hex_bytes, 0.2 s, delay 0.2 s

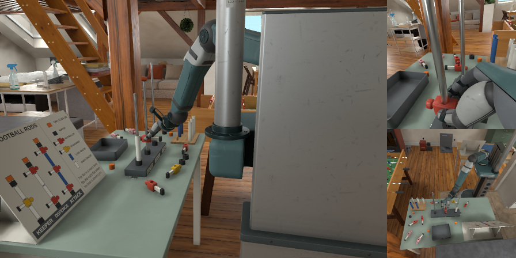R -204 393 1208, -71 70 10, 13 -1 99, 17, tips 16 30 124, 21 62 125, 5 62 125. Base. Camera 504, 0 28 96, 100 0 0

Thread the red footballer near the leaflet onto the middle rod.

7B4809843800800800F8C800800800800800800800800800800800800
